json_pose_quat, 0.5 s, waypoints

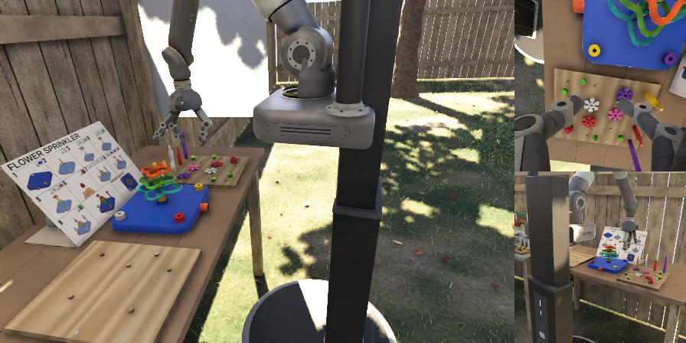R 498 -92 196, -2 0 -100, 97 25 -2, 50, tips 0 -38 175, 30 125 157, 0 36 178, -30 124 158. Base. Camera -104 833 559, 32 -84 -43, -94 -33 -5
{"arm": {"position": [0.498, -0.092, 0.196], "rotation": [0.009, -0.610, -0.792, 0.005], "gripper": 0.050, "thumb": [0.000, -0.038, 0.175], "index": [0.030, 0.125, 0.157], "middle": [0.000, 0.036, 0.178], "ring": [-0.030, 0.124, 0.158]}, "base": [0.000, 0.000, 0.000]}

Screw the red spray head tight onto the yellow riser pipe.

{"arm": {"position": [0.468, -0.233, 0.164], "rotation": [0.008, -0.613, -0.790, 0.012], "thumb": [0.000, -0.037, 0.175], "middle": [0.000, 0.035, 0.178], "ring": [-0.030, 0.125, 0.157]}, "base": [0.000, 0.000, 0.001]}
